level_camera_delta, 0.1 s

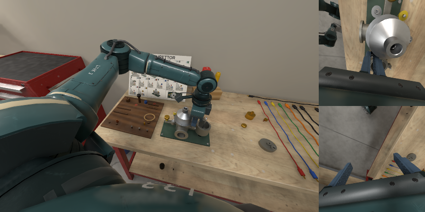R 455 232 -17, 0 100 -1, -38 0 92, 110. L 157 410 350, 0 100 0, 36 0 93, 8. Base. Head 38 42. Camera 1332, 0 66 75, 100 0 0

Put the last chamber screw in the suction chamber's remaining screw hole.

R500500500 L500501500500500500515 B500500500
